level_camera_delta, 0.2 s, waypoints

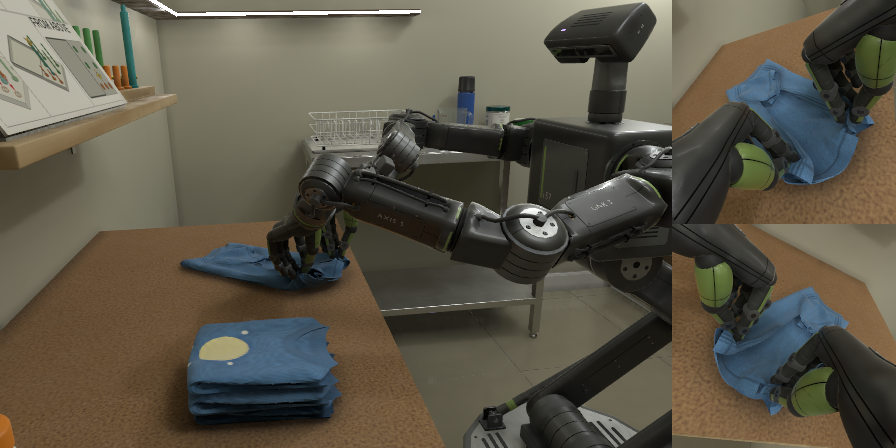R -9 342 948, -9 98 -18, -99 -6 13, 0, tips 14 37 125, 21 51 126, 4 53 127, -13 47 121, -27 49 109. L -60 344 872, 9 98 18, 68 7 -73, 0, tips 10 -48 121, 21 -49 125, 4 -62 123, -13 -51 122, -28 -53 109. Base. Camera 1187, -1 29 96, 100 2 0

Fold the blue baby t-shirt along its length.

R504499507500496500500t506540480i498478490m501487493r500501500l500500500 L506500504500495500500t509473485i498521489m500504499r500500500l500499500 B500500500
